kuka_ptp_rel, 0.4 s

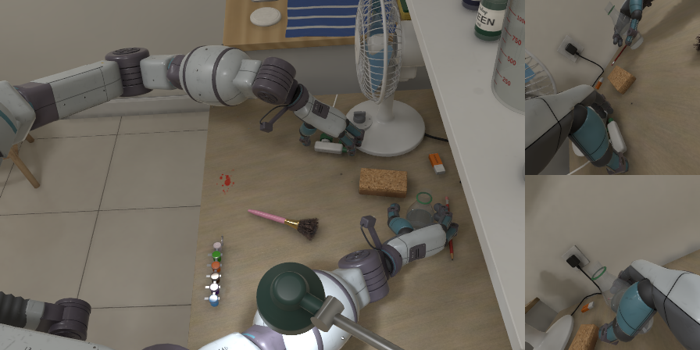R joints 122 16 -107 62 147 3 26, 1035 154 61, 13 92 -37, 99 -14 0, 71, tips 22 10 154, 30 100 154, 6 102 155. L joints 89 55 -44 98 47 -72 10, 860 399 35, 9 28 -96, -96 29 -1, 96, tips 22 0 154, 30 -116 155, 6 -116 154. Torso joints 257. Camera 771 -616 1062, -6 67 -74, 100 0 -7

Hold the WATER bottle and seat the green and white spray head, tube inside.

R: PTP_REL {A1 -0.14, A2 -0.61, A3 -0.07, A4 -0.61, A5 0.00, A6 0.05, A7 0.10}
R: GRIP(57.5)
R: SET_thumb({thumb_x 0.0, thumb_y 4.8, thumb_z 0.0})
R: SET_index({index_x -0.1, index_y -6.2, index_z 0.0})
R: SET_middle({middle_x 0.1, middle_y -6.3, middle_z 0.1})
L: PTP_REL {A1 -0.25, A2 -0.06, A3 -0.03, A4 -0.35, A5 -0.09, A6 0.45, A7 -0.16}
L: GRIP(96.1)
